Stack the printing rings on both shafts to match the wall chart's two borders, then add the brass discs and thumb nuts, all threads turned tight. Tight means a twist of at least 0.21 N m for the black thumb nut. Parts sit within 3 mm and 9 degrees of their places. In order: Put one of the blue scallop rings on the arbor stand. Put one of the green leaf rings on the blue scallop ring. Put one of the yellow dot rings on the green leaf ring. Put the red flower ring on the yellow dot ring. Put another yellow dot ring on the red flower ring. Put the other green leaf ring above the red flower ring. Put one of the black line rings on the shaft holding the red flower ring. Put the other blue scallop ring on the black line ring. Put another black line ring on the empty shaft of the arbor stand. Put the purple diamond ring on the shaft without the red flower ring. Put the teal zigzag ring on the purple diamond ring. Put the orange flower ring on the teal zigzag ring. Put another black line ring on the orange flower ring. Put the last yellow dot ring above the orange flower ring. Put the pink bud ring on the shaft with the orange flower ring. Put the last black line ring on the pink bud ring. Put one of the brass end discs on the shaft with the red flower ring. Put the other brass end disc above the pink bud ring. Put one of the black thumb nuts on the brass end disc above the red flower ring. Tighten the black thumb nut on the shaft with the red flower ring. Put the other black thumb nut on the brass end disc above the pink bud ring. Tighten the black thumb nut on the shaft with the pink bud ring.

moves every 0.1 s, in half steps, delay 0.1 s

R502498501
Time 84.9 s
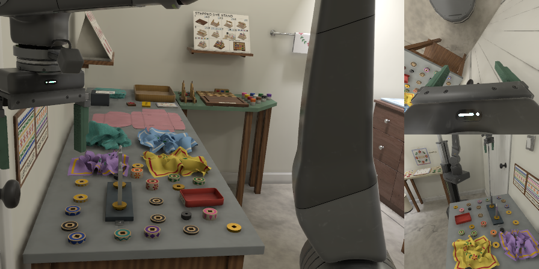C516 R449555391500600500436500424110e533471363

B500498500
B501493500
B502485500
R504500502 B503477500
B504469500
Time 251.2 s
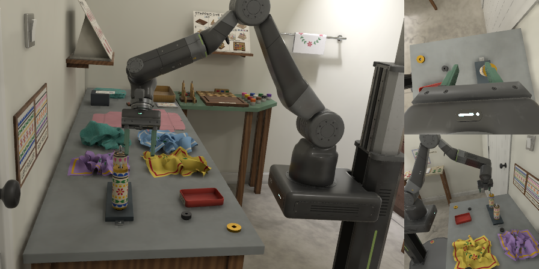C516 R467599523508584447401500485062e533492554

R601516486
R599526487
R599534487500502500500
R595540488
R593542489
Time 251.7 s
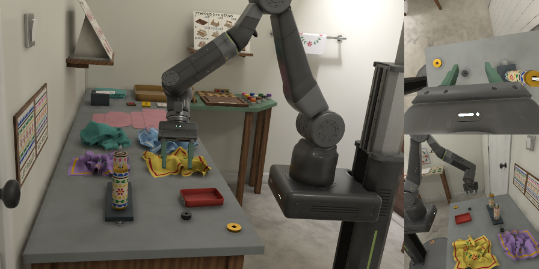C516 R494607520507584446401499486062e546483552

R593546489
R593546489
R593544489
R591546489499500498500
R587550489
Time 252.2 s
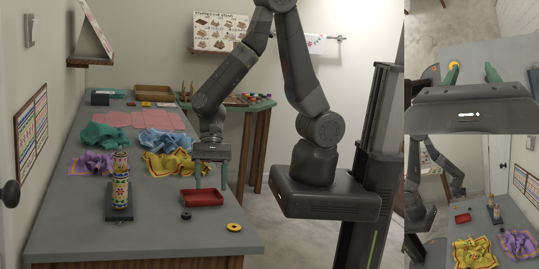C516 R519619516507584446401499486062e549482549

R581552490
R561550493
R537544496
R518530498
R507516502
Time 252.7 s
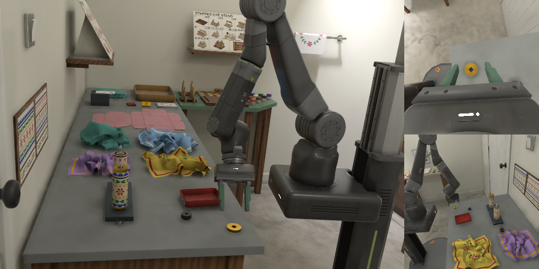C516 R535633514508584446401500486062e540489543

hold
R500500500
hold
hold
R503516501
R504532499
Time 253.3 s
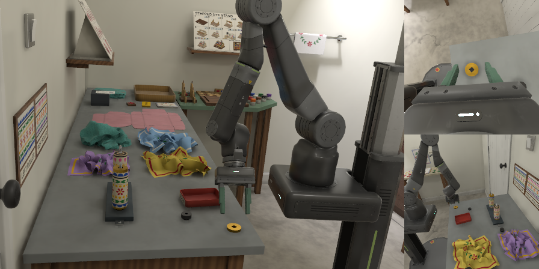C516 R535634514508584446401500486062e538491542

R502540499
R502540499
R503532501
R503522501
hold
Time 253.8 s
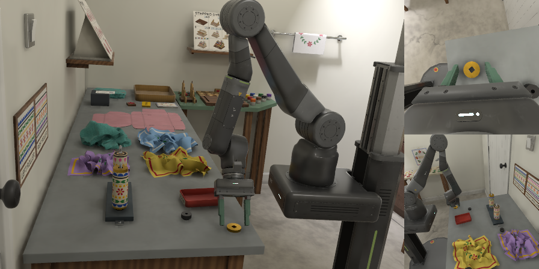C516 R536644514508584446401500486062e527500540

hold
hold
hold
R502500499500500500471
hold
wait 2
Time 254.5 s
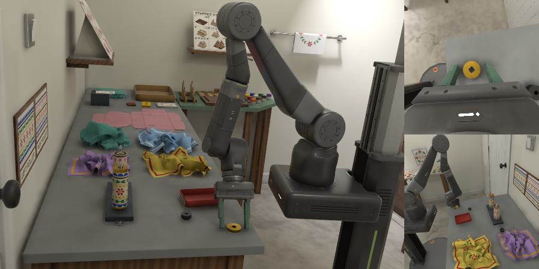C516 R536645514508584446401500486062e525502540

hold
hold
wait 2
R497474503
R490450508498502501500
R468440519499506503500
